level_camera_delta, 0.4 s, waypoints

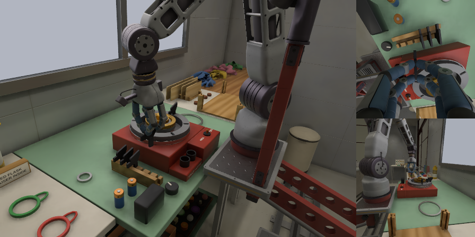R -60 327 612, 11 99 13, -72 -1 69, 0, tips 18 -8 145, 18 8 145, -18 8 146, -18 -8 146. Base. Camera 486, 3 43 90, 100 -6 0

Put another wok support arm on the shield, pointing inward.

R572456580502553501501t500515492i500479488m500477487r500522487 B500500500
